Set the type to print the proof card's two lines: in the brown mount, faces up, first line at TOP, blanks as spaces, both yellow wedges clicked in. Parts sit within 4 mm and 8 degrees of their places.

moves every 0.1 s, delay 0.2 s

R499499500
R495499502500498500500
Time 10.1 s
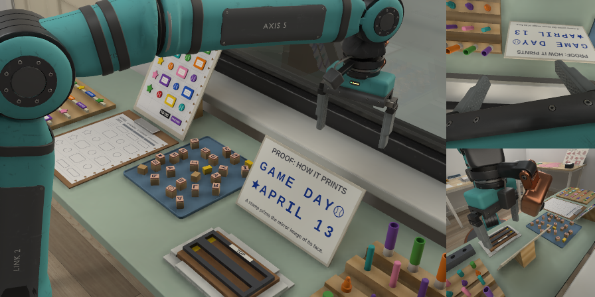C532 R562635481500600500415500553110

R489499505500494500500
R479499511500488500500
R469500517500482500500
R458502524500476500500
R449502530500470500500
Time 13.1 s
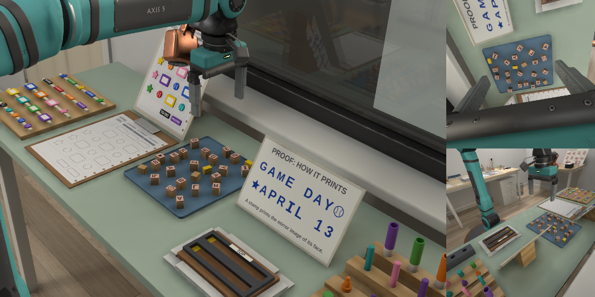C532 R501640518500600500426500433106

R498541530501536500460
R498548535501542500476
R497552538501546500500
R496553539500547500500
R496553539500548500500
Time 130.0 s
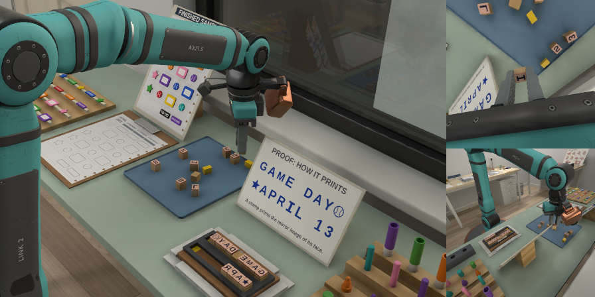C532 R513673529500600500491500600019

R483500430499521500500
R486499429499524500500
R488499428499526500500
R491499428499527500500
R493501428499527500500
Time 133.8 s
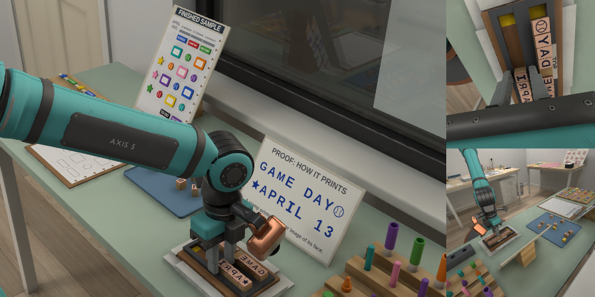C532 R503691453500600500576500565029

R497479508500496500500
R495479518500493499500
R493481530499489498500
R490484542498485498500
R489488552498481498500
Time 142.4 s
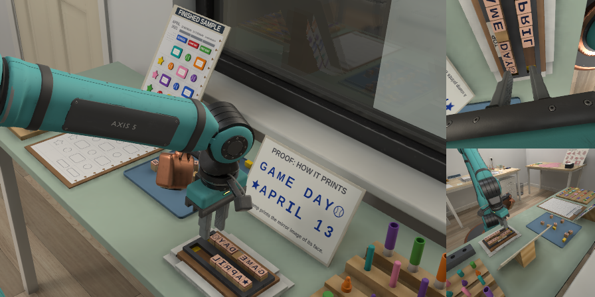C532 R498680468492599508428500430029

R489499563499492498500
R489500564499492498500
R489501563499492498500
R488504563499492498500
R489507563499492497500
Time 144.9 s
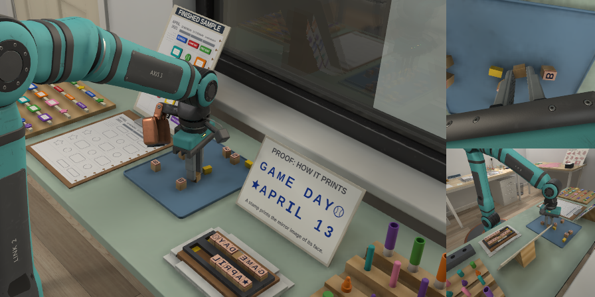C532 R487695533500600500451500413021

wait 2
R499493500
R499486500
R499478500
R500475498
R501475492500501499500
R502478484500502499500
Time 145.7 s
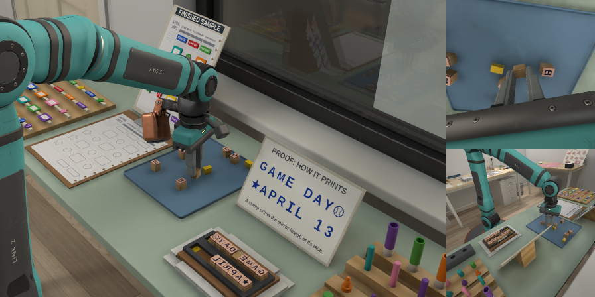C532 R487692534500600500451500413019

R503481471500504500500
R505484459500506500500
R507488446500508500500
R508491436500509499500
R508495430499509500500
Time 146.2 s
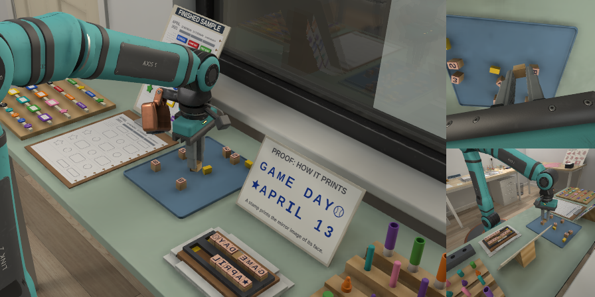C532 R488682525500600500448500415019

R509497429499509500500
R509499429499509500500
R509501429499510499500
R508503428499510499500
R508505430499509499500
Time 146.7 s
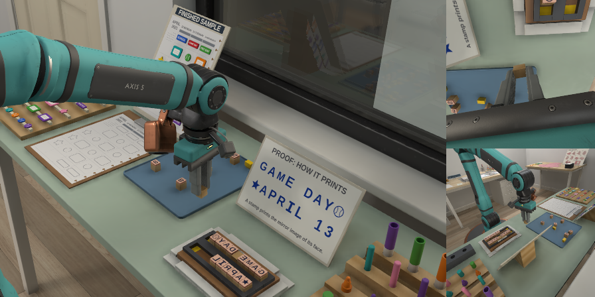C532 R492679498500600501438500422019

R508507438499508500500
R507508448499507500500
R505508463499505500500
R503506476499503499500
R501503488
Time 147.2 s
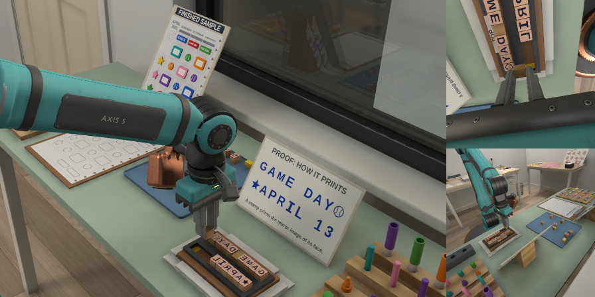C532 R496682466500600501427500432019

R500501495500501500500
R500499498
hold
hold
R500504499
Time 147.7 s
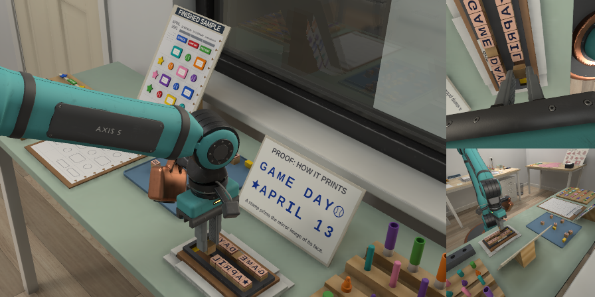C532 R497684460500600500425500434019

R501509498
R501513498
R500512498
R500510499
R500508499
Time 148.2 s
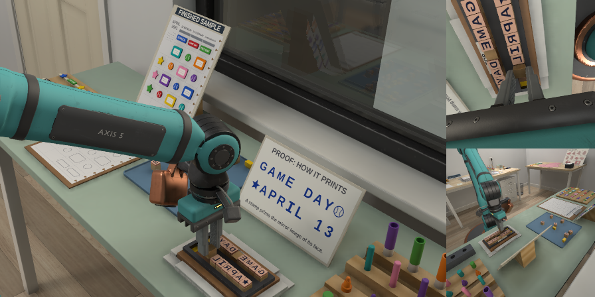C532 R497687459500600500425500434019

R500505498
R500503498
hold
hold
hold
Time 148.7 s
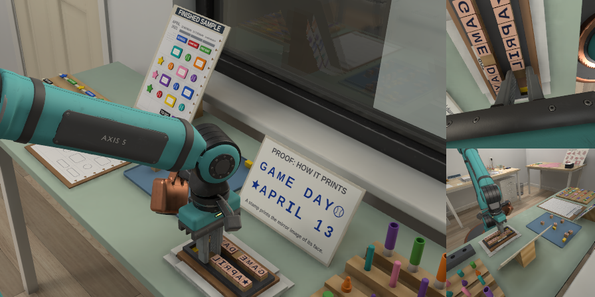C532 R497690459500600500425500434019

R500499499500500499510
R500499499500500499509
hold
hold
R499496500
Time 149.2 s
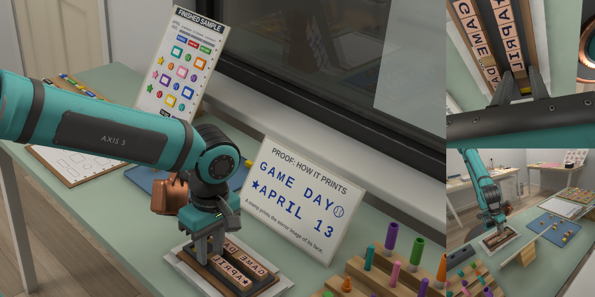C532 R498691459501600500425501434028

R499490500
R499483503500501500500
R498479509500503500500
R497479520500505501494
R495481533500509500500
R494485546500512500500
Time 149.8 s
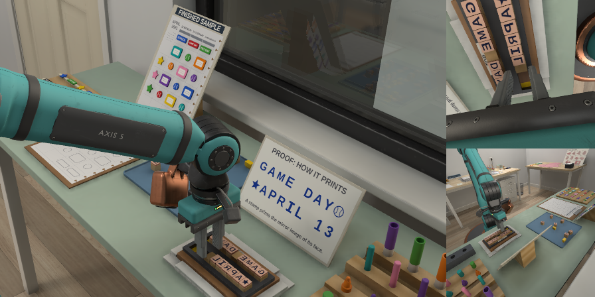C532 R497686460501600500424501435028

R492489557500516500500
R491493564501517501500
R490496568501518501500
R489498569501519500500
R489499569501519500500
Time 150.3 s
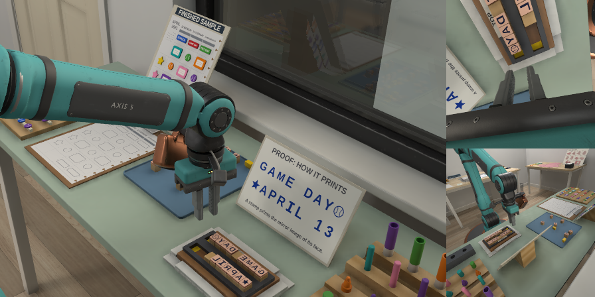C532 R495680481500600499413500451022

R490500569501519500500
R490503568501518500500
R490506569501519500500
R490509569501519500500
R491512564501518500500
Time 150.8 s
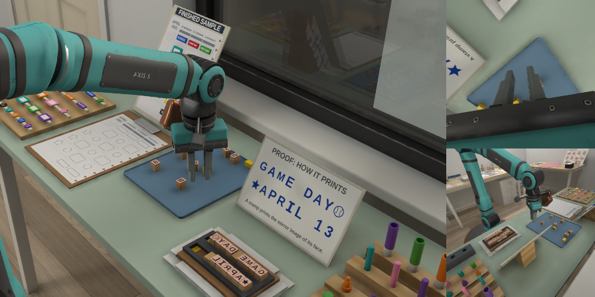C532 R491680512500600499402500478022

R492515555501515500500
R494515542501511500500
R496514528501507500500
R498510516501504500500
hold
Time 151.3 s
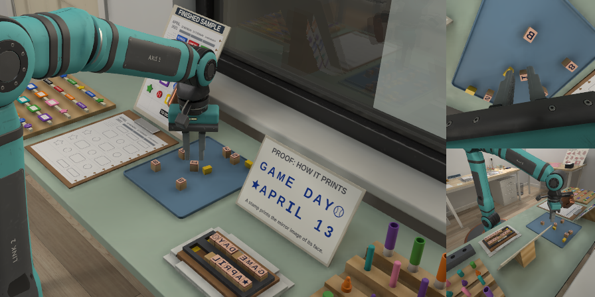C532 R487685539500600499400500504022

R499501502501501500500
hold
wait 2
R500501499
R500504499500499500500
R500507499
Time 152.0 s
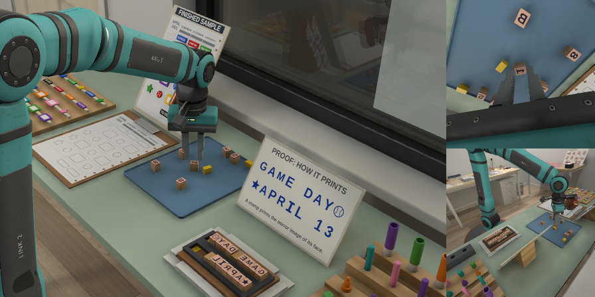C532 R486688543500600500400500508022

R500507499
R500507499
R500507499
R500507499
R499506499
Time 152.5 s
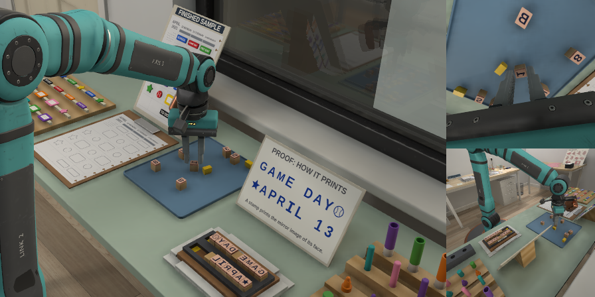C532 R486691543500600500400500507022

R499504499
hold
hold
hold
hold
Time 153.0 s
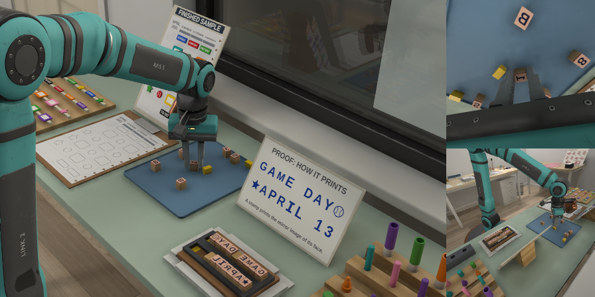C532 R486694543500600500400500507022

R500500500
hold
hold
hold
R500499499500500500478
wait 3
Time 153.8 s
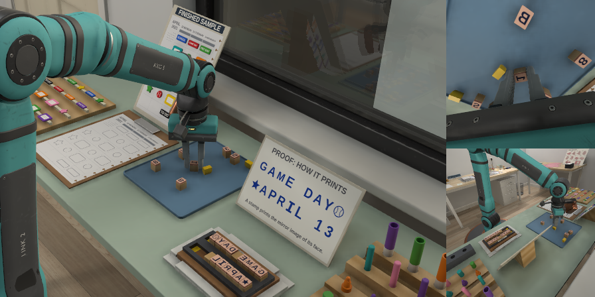C532 R486694543500600500400500507022

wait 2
R499493499
R499486499
R499478499
R499475498500501500500
R499475493500506500500
R498477486500512500500
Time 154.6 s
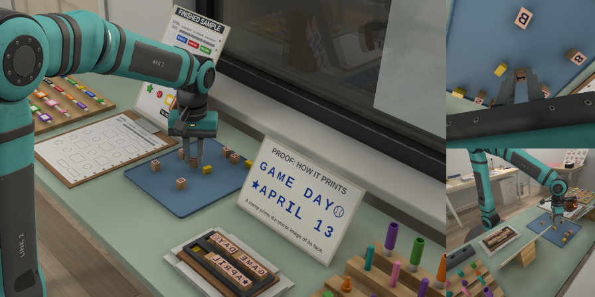C532 R486692543500600500400500507019

R497481473500522500500
R496484461500531500500
R496488448500542500500
R496491440500549500500
R498495435500553500500
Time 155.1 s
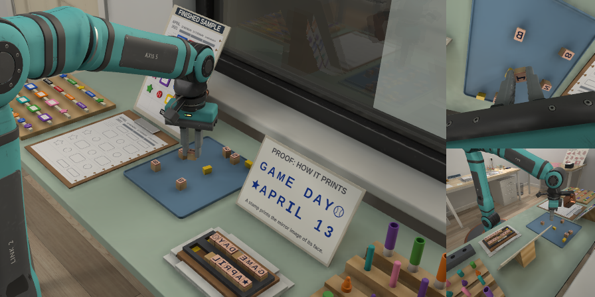C532 R486682537500600500403500525019

R500497433500555500500
R503499432499555500500
R506499433499555500500
R508500433499555499500
R510501433499555499500
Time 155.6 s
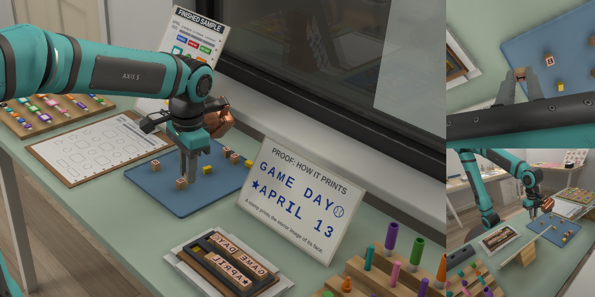C532 R485679507499600501457499590019

R513503433499555500500
R515505436499554500500
R515507443498548500500
R513508453498540500500
R510507467498528500500
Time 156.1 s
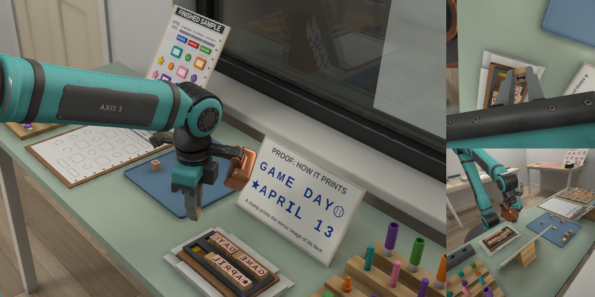C532 R490681477500600501540499591019

R507505478499518499500
R504503488499509499500
hold
hold
hold
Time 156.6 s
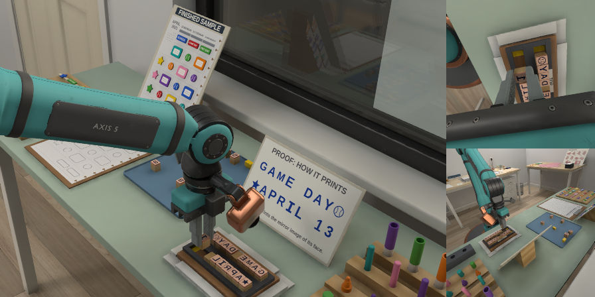C532 R494684463500600500575500566019

hold
R500504500
R500509499
R500513499
R499512499
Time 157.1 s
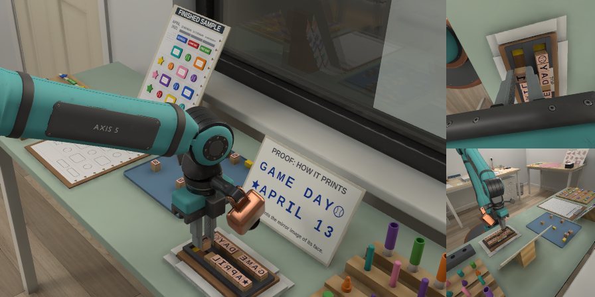C532 R494685463500600500575500566019

R499510499
R500507499
R501505498
hold
hold
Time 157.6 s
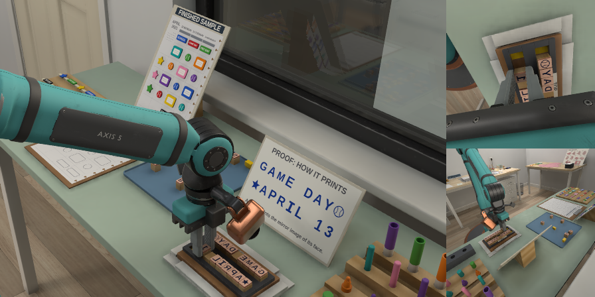C532 R495690462500600500575500566019

R500500499
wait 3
R500499499500499500510
R500499499500499500509
hold
R499499500
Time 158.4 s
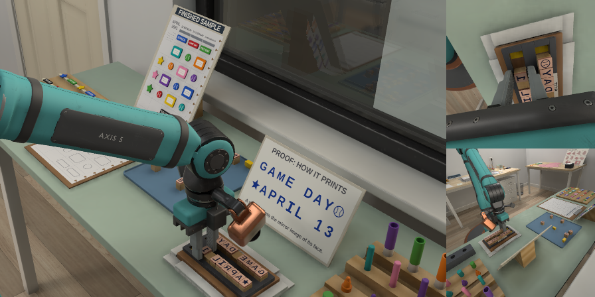C532 R495690462500600500575500566029

R499496500
R499490500
R498483503501497500500
R495479509501492500500
R490479520500483500497
R484481532500475500500
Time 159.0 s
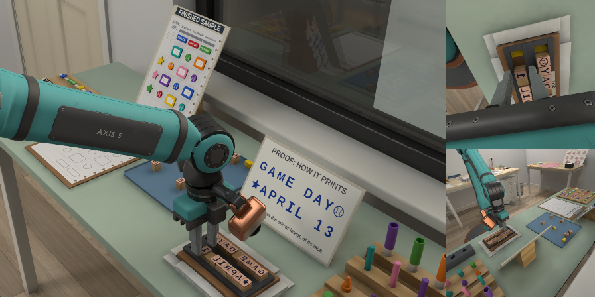C532 R495687463500600500574500568028

R481484546500469500500
R479489558500466500500
R480493567500464500500
R483496572501463501500
R489498574501463501500
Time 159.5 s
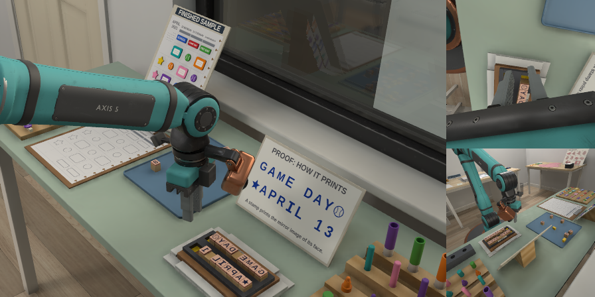C532 R488680481501600499539501592025

R495500574501464501500
R502500574501465501500
R508500574501466501500
R515501573501470500500
R521503572501477500500
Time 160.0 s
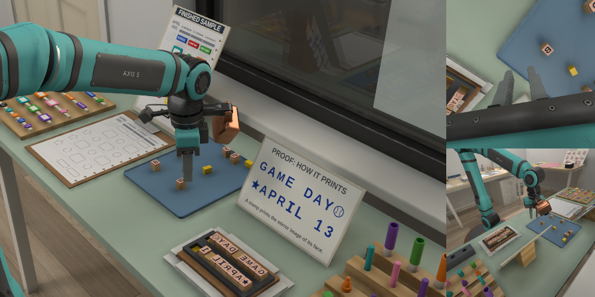C532 R485679514500600499484501599025

R527506569501486500500
R533509567
R535513560501498500500
R533515551
R526515537
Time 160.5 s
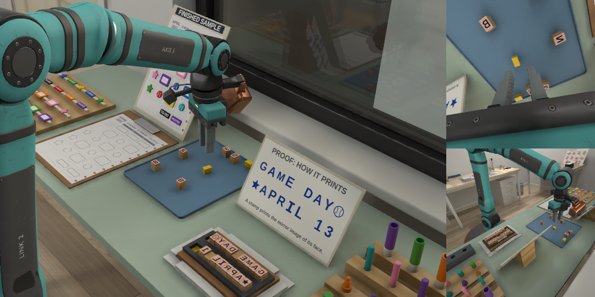C532 R496682546500600499458501591025

R518513524501500500500
R511509513
hold
R502501501
hold
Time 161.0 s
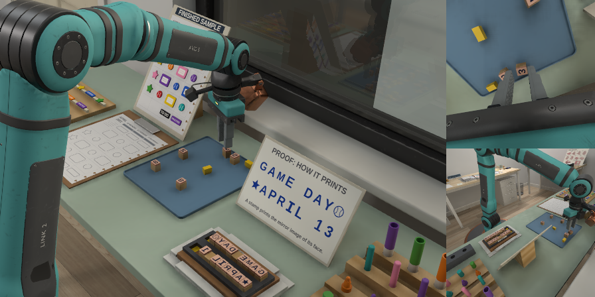C532 R505688559500600500457500590025

hold
R499505500
R499510499
R499516499
R500516499
R500511500
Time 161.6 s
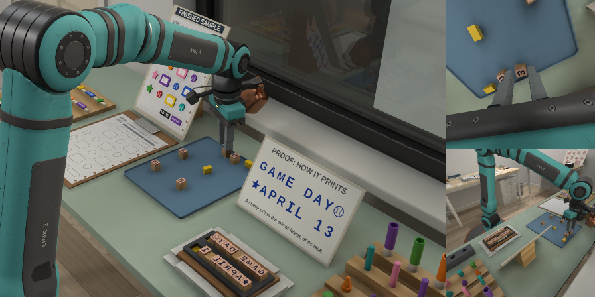C532 R506691560500600500458500591025

hold
hold
R499498499500499500475
hold
hold
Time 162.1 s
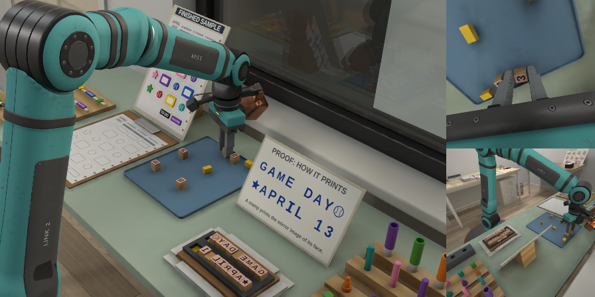C532 R506695560500600500457500591025

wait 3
R500493499
R500486499
R500478499
R498475499500501500500
R493475496500503500500
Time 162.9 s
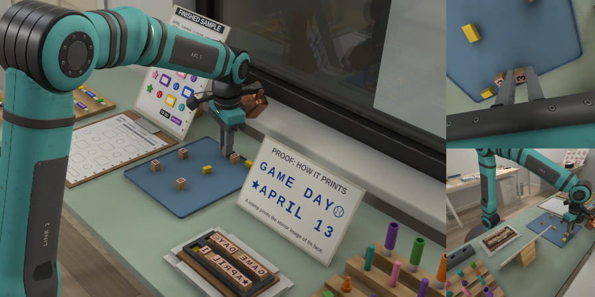C532 R506694560500600500457500590019

R486478492500506500500
R474481484500510500500
R464484475500515500500
R456487462500520500500
R454491451500524500500
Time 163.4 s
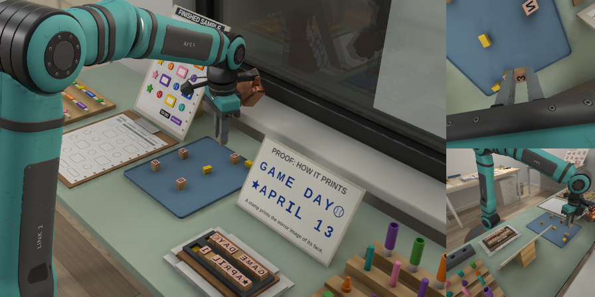C532 R502683557500600500463500593019

R460494441500526500500
R470497434500526500500
R485499428500526501500
R496499426499526501500
R506499426499526500500
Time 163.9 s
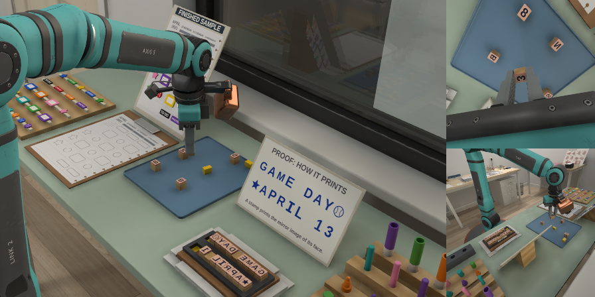C532 R485679538501600500494500600019

R513499426499526500500
R517500426499526499500
R520501427499527500500
R519503427499527500500
R516505428499526500500
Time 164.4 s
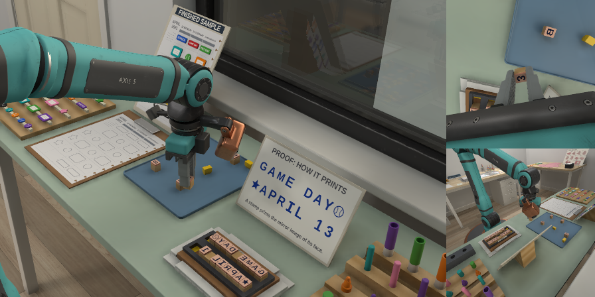C532 R486680502500600501538499592019

R511506435499522499500
R505507445499518499500
R502507461499513499500
R500506474499509500500
R500503487
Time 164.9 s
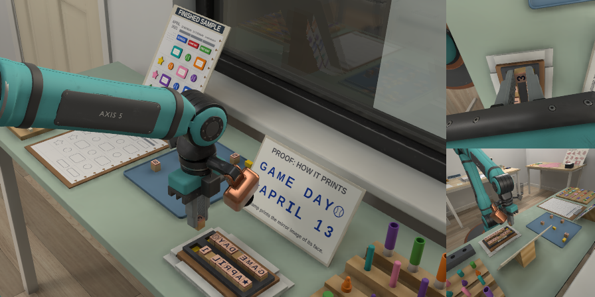C532 R491682473500600501570499572019

hold
R500499498
hold
hold
R500504499
R501509498500500499500
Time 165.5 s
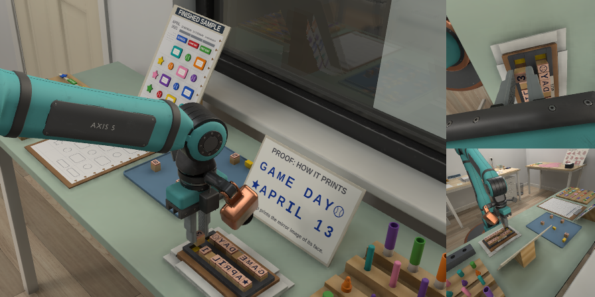C532 R491684466500600500575500566019

R501513498
R500512499
R500510499
R500507499
R501505498
